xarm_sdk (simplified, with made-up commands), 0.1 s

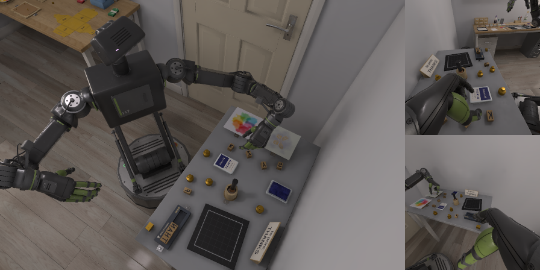R 403 -254 294, -32 51 -80, 85 53 0, 96, tips 15 -12 123, 21 106 124, 4 106 125, -13 107 122, -28 104 102. L 436 359 132, -41 -36 -84, -71 70 4, 27, tips 15 -18 124, 15 -76 125, 6 -44 74, -10 -40 66, -22 -39 59. Base. Camera 895 -56 1113, -49 23 -84, 44 90 0
right.set_servo_cartesian([403.0, -253.6, 294.4, 179.7, -36.9, 122.4])
right.set_gripper_position(850)
right.move_thumb(14.9, -12.1, 123.1)
right.move_index(21.1, 105.7, 124.2)
right.move_middle(3.9, 106.3, 125.3)
right.move_ring(-12.5, 106.7, 121.6)
right.move_little(-28.1, 104.4, 102.2)
left.set_servo_cartesian([435.7, 358.5, 132.3, 177.4, -33.0, -133.4])
left.set_gripper_position(238)
left.move_thumb(14.9, -17.8, 124.0)
left.move_index(15.3, -75.5, 125.5)
left.move_middle(6.3, -43.7, 74.0)
left.move_ring(-9.7, -39.9, 65.9)
left.move_little(-21.6, -39.0, 59.4)
base.move(0.0, 0.0, 0.0)

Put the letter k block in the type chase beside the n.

right.set_servo_cartesian([403.1, -253.9, 294.2, 179.8, -36.9, 122.4])
right.move_thumb(14.9, -12.0, 123.1)
left.set_servo_cartesian([409.4, 357.9, 139.8, 177.1, -37.4, -138.7])
left.set_gripper_position(240)
left.move_thumb(14.8, -17.4, 124.0)
left.move_index(15.3, -76.2, 125.5)
left.move_middle(6.3, -43.7, 73.7)
left.move_ring(-9.7, -40.2, 65.3)
left.move_little(-21.4, -39.1, 59.1)
